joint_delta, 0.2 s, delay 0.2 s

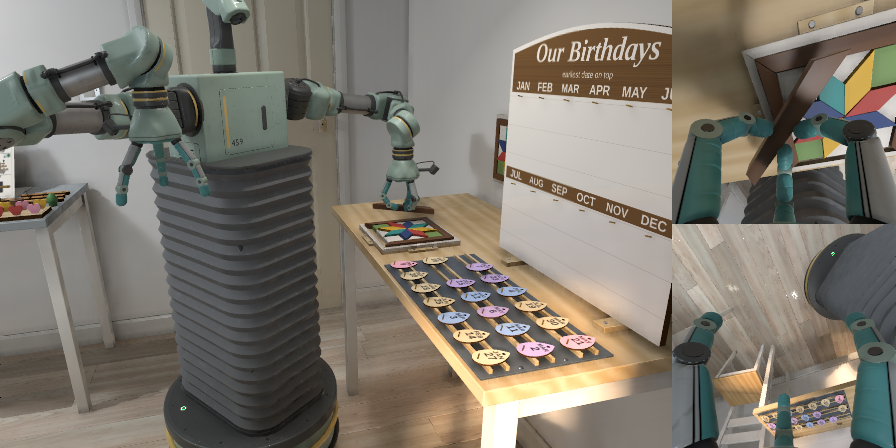R joints 99 80 -70 139 -118 137 100, 275 -353 258, 0 0 -100, 0 100 0, 142, tips 0 -82 147, 71 41 147, -71 41 147. L joints 63 75 -76 130 -136 103 4, 338 352 58, 0 0 -100, 94 -33 0, 25, tips 0 20 132, 19 -10 133, -18 -9 133. Torso joints 312. Base. Camera 1110 -810 468, -63 71 -31, 75 66 -4

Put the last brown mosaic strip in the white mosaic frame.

R501500501500500502499500 L565357428560455556336485t500500499i496502498m503500499 B500500500
